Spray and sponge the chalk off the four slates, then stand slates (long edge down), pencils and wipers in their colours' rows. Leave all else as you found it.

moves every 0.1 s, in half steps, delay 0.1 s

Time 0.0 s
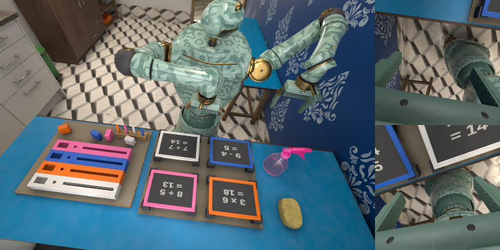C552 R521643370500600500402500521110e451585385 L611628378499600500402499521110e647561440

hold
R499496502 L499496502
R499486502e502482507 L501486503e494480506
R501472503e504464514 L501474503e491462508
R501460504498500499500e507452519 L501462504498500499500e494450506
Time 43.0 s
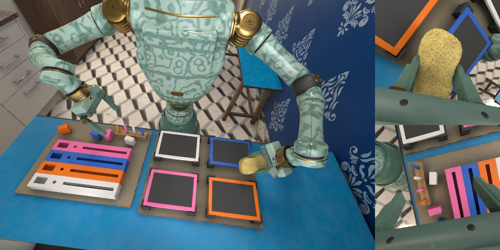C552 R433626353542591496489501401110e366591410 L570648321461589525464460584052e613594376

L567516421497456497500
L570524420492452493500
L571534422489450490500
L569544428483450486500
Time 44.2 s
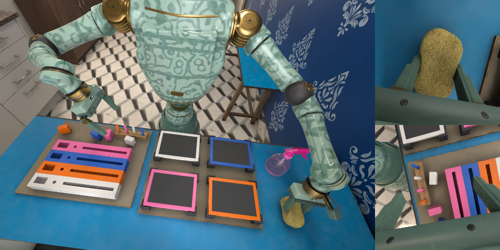C552 R433627353542591496489501401110e366591410 L606670284496595470401499512052e605599371

L500520500
L500506500
hold
hold
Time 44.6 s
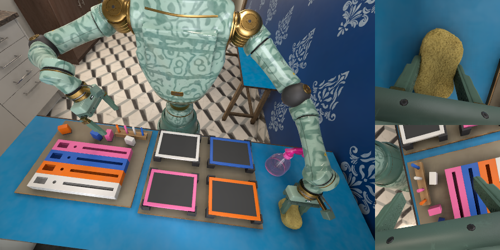C552 R433627353542591496489501401110e366591410 L606674284497595469401500511052e604600370

L499500502500500500540
hold
hold
hold
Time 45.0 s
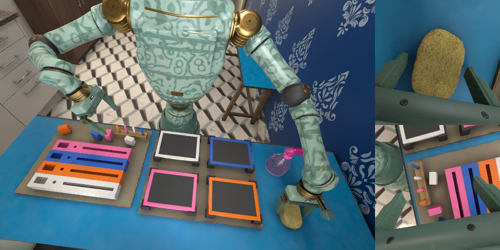C552 R433627353542591496489501401110e366591410 L606674284497595469401500511092e604600371

L500486500
L500464500
L492440506500508500500
L478422516499526502500
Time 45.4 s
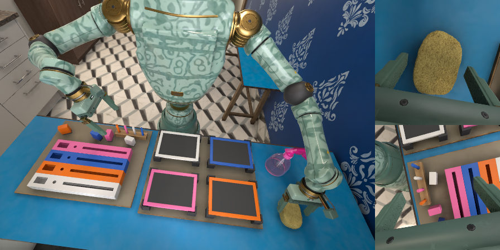C552 R433627353542591496489501401110e366591410 L606669284497595469401500512092e606599371

L459420529499538502519
L440432544499542502500
L426446554499542504500
L420452558499542504500
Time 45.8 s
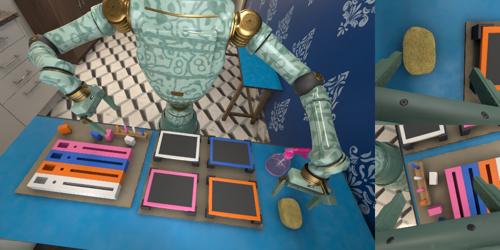C552 R433627353542591496489501401110e366591410 L593652293486594470409500541110e617592380

L417458562501540504500
L417464564501540504500
L415466563499540504500
L415466563499540504500
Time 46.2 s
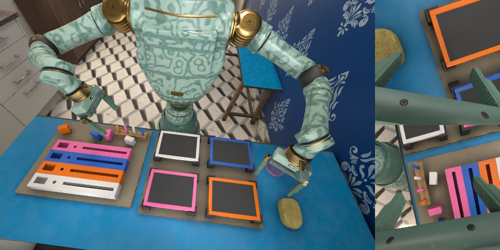C552 R433627353542591496489501401110e366591410 L578645304478594474423499563110e620589384

L416468565501542504500
L416470565499544504500
L413470567499544504500
L413470567499546504500
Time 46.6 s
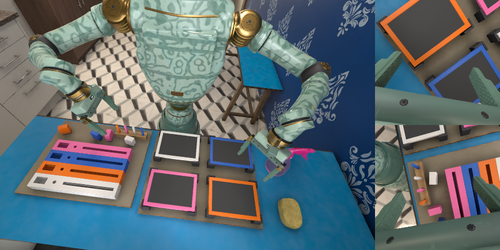C552 R433627353542591496489501401110e366591410 L560638318469593481445499584110e622587386

L414472565500548506500
L413472567500550506500e485502476
L417472568498552506500
L419472569499554504500
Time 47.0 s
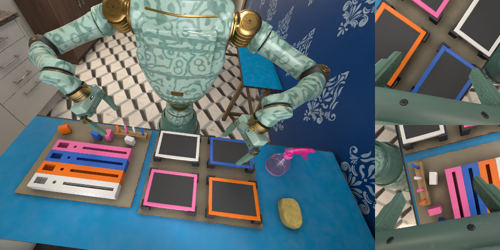C552 R433627353542591496489501401110e366591410 L542632332461592492478499598110e620588382

L431478558501546504500
L449484540501534504500
L469490526499522502500
hold
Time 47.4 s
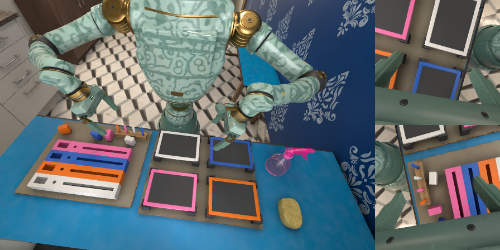C552 R433627353542591496489501401110e366591410 L529628342458591504508500600110e615590376

hold
hold
B499502500
B496508500
B491517500
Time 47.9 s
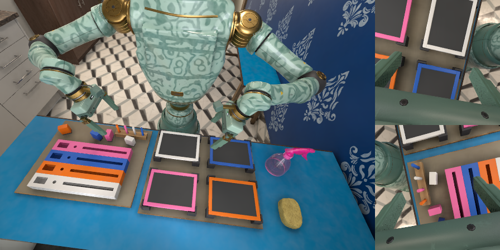C552 R434627353542591496489501401110e367591411 L528628343459591504510500599110e615590375

B487525500
L505498504499500502500 B484532501
B481536501
B480539501
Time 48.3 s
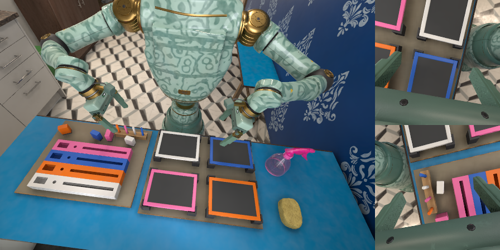C552 R446627358542591496490501401110e381591416 L541628348458591504510500599110e629590381

B479540500
B480538500
B482535501
B485529501
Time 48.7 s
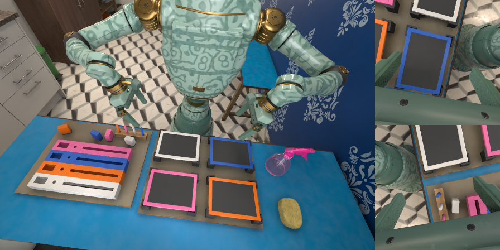C552 R462626364542591496490501401110e394591421 L557628354458591504510500599110e642590386

B489522500
B493514500
hold
hold
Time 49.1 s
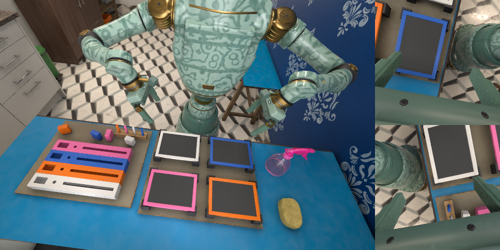C552 R473626368542591496490501401110e405591425 L568628358458591504510500600110e653590391

hold
hold
hold
hold
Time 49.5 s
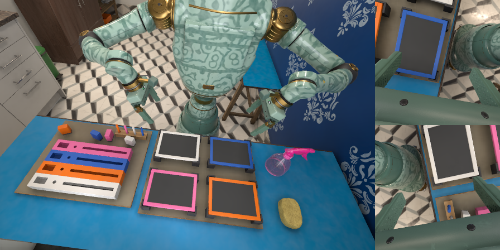C552 R472627368542591496490501401110e405591425 L567628358458591504510500600110e653590390

hold
R500504500 L497502501
R511520497494502506500 L495520503492496504500
R523542493486506512500 L491542503484492510500
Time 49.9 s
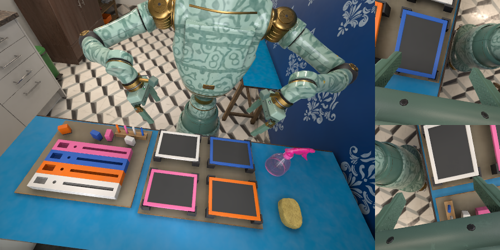C552 R473627368542591496489500401110e405592424 L567628358458591503509501600110e653591391

R537566491476508517500 L487566506472492514500
R545584489466510521500 L484578510459494516500
R551586493456510519500 L483576513449496515500
R554580503448508517500 L485566514443498513500
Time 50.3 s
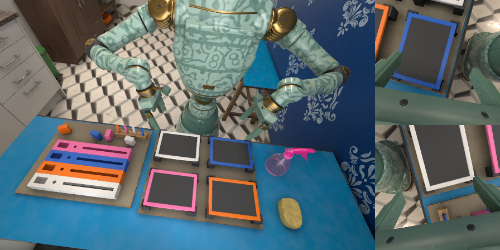C552 R481643365529592474485478404110e411605426 L564643359449584480503525597110e657601404

R551564510442504511500 L486550517443500509500
R548546515437498507500 L491538516442502504500
R538526519437494507500 L491526514441502500500
R531514521437490505500 L494518511442500498500
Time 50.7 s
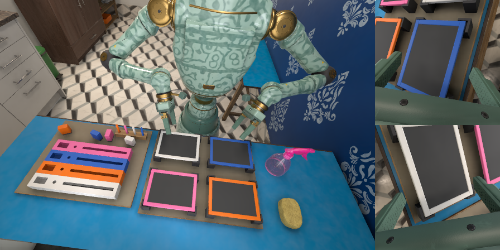C552 R491654367523578442485444419110e416617436 L561652362446568451501558581110e658608416

R524502518440484504500 L496508507442498498500
R516496516444482505500 L499502504446498497500
R511496512456484505500 L499498502459498495500
R506498506470488503500 L499498502472500497500
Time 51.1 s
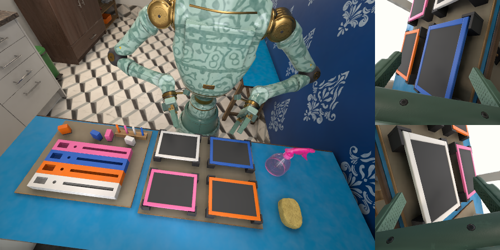C552 R496655370529547417492414449110e417621451 L560655363447544427502586551110e655618432

R502498501485494501500
hold
L500500500498498499500
L500500500
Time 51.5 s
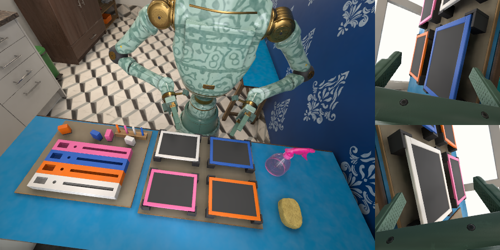C552 R497655371533536413496408461110e417620454 L560655364448536422503592540110e653620437

hold
hold
hold
R500504485498500499500 L499506485
R498508472 L497512472
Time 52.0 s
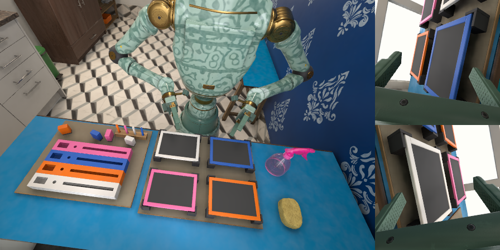C552 R497655371533536413496408461110e417620454 L560655364449535422503592539110e653621437

R496510461 L495516463
R494510458498502499500 L494516460
R496510465 L495514465
R498508474500500500460 L496510473499500502460
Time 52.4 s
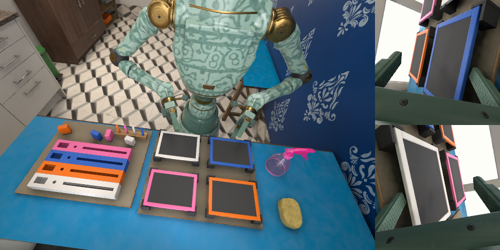C552 R496657362532534412495407463110e420623450 L559658355449535422503592539110e649624432

R498502487500500500460 L498502487499500502460
R499496496500500500460 L499498496500500500460
R500492500500500500460 L500494500498500499460
R500492500500500500460 L500492500500500500460
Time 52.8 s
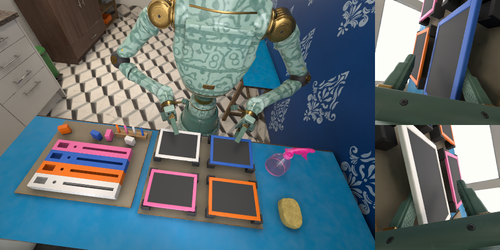C552 R496658360532534412495407463062e420623449 L559659353448535422503592539070e649624431

R500494500500500500468 L500492500500500500460
R500494500 L500492500500500500460
R500494500
hold
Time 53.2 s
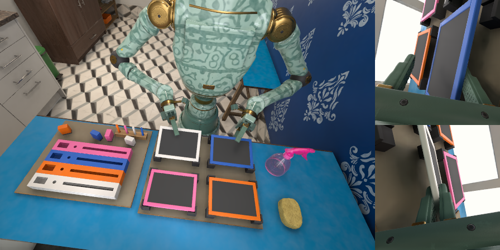C552 R496657360533534412495408462007e420623448 L559658352448534422503592539070e649624431

L502500501500500500460
L502500501500500500463
hold
L500498500
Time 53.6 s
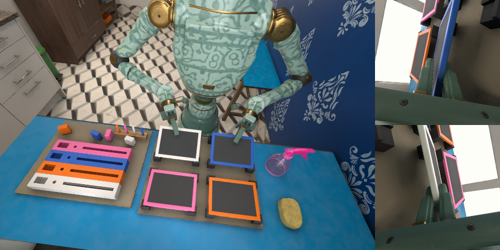C552 R496656360533534412495408462008e420623448 L559658352448534422503592539008e649623431

hold
hold
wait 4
L499478502506504500500
L501458504515508499500
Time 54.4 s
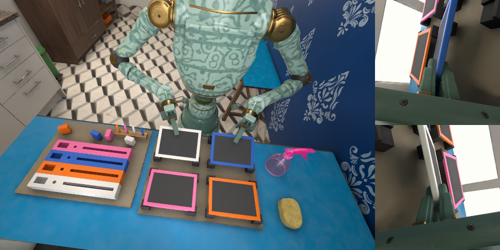C552 R496656360533534412495408462008e420623448 L559656353448536423503591541008e651622429

L501448509530514497500
R501496503 L503446511543518497500
R501480503504496499500 L508446509553516498500
R501462504513490498500 L513448504556510497500
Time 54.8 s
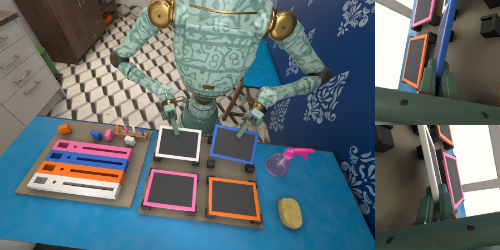C552 R496656360533535412495408462008e420623448 L559646354441554440510579561008e657610417

R499452504529480495500 L516448503558504496500
R496448505543476491500 L516448503557500493500
R490446505550480489500 L513448504556496489500
R486446504552486487500 L515448507553492485500
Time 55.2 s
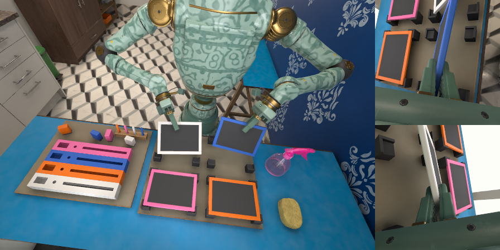C552 R496646361546553429499420440008e410610438 L563636355443576469514546588008e661594404

R482444505556494491500 L516450509552490483500
R479444506559502494500 L515452511548490482500
R480446510560506496500 L510460509539494483500
R481448513557510499500 L507472504525496487500
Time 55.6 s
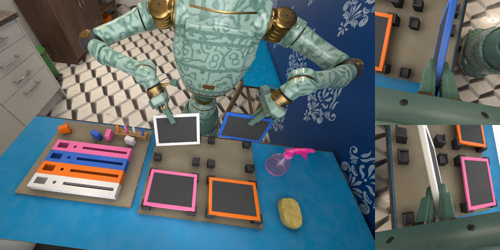C552 R491635362550575458498452412008e404592427 L566626358455589497511509599008e656586393

R481452515556512503500 L504484501513496494500
R482456517554510507500
R487464515542508507500
R491474508529506507500
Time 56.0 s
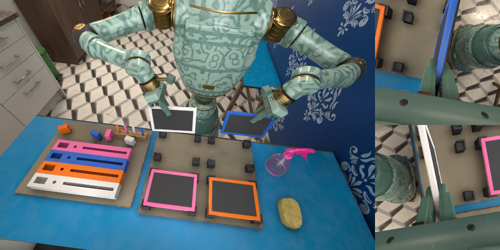C552 R487626366545589488492490401008e405583418 L567623358458591504510500599008e654583389

R494486504515504505500 L499498502
hold
hold
hold
hold
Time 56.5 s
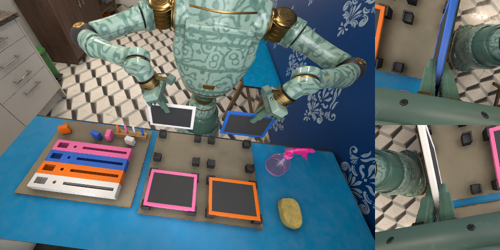C552 R486624367542591495490499401008e407580414 L567624358458591504510500599008e654583389

hold
hold
L499500502
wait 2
L502498501
hold
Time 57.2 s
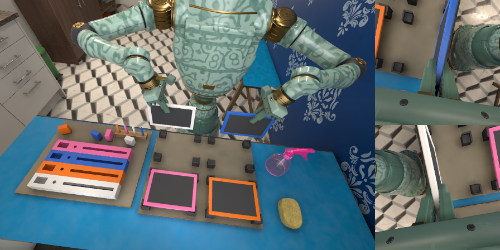C552 R486624367542591495490499401008e407580414 L567624358458591504510500599008e654583389

B501496500
B502490500
B503481500
B504473499
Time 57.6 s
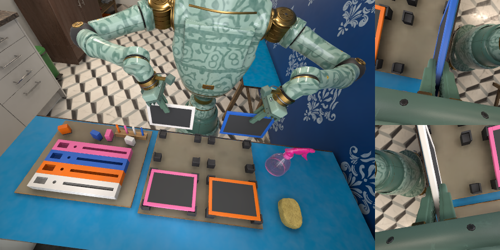C552 R484624366541591495490499401008e403580413 L565624358458591504510500600008e650583389

B505466499
B506460499
B507453500
B508447500
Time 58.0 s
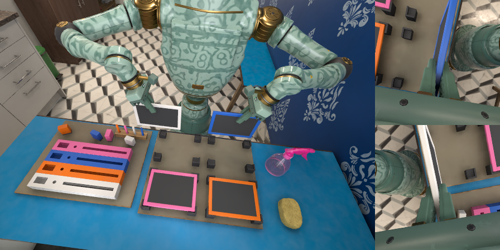C552 R470624366542591495490499401008e391580413 L551624357458591504510500599008e638583388

B508443499
B509440498
B509438499
B509437499
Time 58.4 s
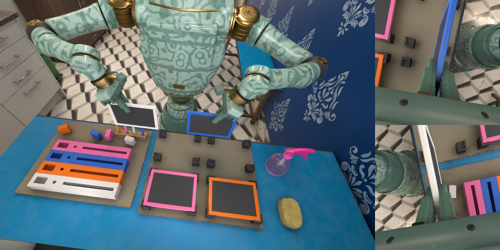C552 R442624365542591495489499401008e359580412 L522624356458591504511500599008e606583386

B510436499
L499498502 B510436499
B509438499
B508441499
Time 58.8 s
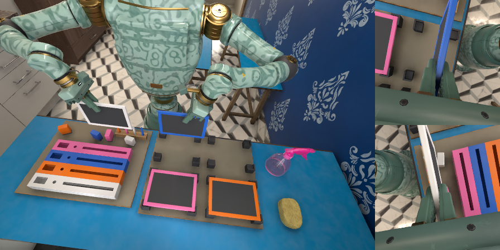C552 R413624364542591495489499401008e331580412 L494624355458591504511500599008e578583384

B508445499
B508450499
B507456499
B506462499
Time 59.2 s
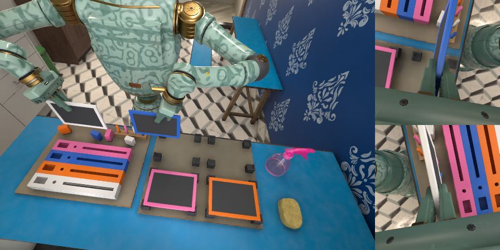C552 R392624363542591495489499401008e314580411 L473624354458591504511500599008e560583384

B505468500
B503476500
B502484500
B501493499
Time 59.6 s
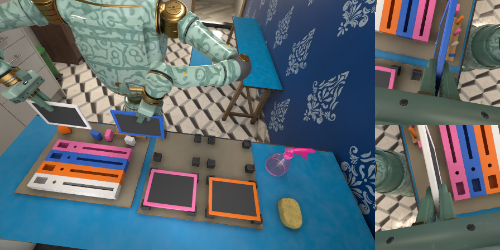C552 R377624363542591495489499401008e298580411 L457624353459591504511500599008e545583383

hold
hold
hold
hold
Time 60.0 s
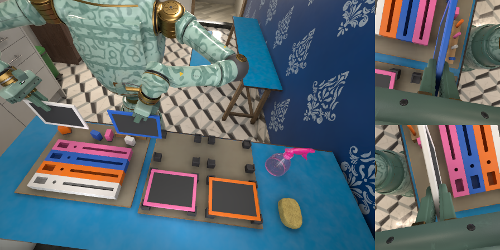C552 R376624363542591495488499401008e297580411 L457624353458591504511500599008e544583383

hold
hold
R500500479
R500504454502500501500 L496498499
